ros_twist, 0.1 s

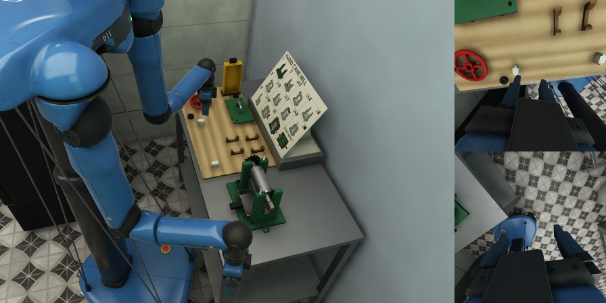R 422 -266 222, 0 0 -100, 0 -100 0, 94. L 223 522 155, 1 0 -100, 6 -100 0, 40. Base. Camera 404 -734 1253, -4 68 -73, 99 12 6

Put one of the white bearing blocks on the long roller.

right_twist: {linear: {x: 0.000, y: 0.000, z: 0.000}, angular: {x: 0.00, y: 0.00, z: 0.00}}
right_gripper: {position: 0.094}
left_twist: {linear: {x: -0.086, y: 0.117, z: -0.193}, angular: {x: 0.00, y: 0.01, z: 0.28}}
left_gripper: {position: 0.040}
cmd_vel: {linear: {x: 0.000, y: 0.000}, angular: {z: 0.00}}
